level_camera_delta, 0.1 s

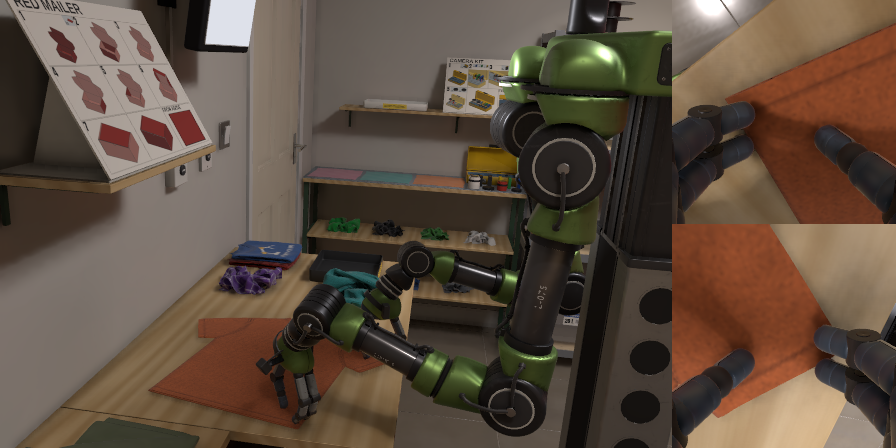R 125 655 1288, 0 100 0, 98 0 18, 37, tips 0 -27 146, 12 27 147, -12 27 147. L -55 655 1045, 0 100 0, -65 0 76, 37, tips 0 28 145, 12 -26 146, -12 -26 146. Base. Camera 678, 1 27 96, 100 -4 0

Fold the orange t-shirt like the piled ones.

R499502500500500500499t500500500i500500501m500500501 L500502500500500500501t500500500i500500500m500500500 B500500500
